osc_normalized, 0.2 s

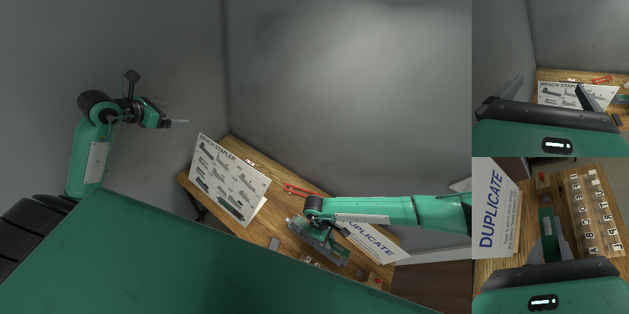R 370 -299 87, -22 -58 -78, -93 37 -1, 32. L 492 375 474, 77 -29 -57, -41 -91 -9, 110. Base. Camera 126 25 835, 57 19 -80, 32 -95 0

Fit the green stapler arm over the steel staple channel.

[-0.002, -0.009, -0.012, 0.029, -0.004, -0.008, 0.61, 0.000, 0.000, 0.000, 0.000, 0.000, 0.000, -1.00, 0.000, 0.000, 0.000]
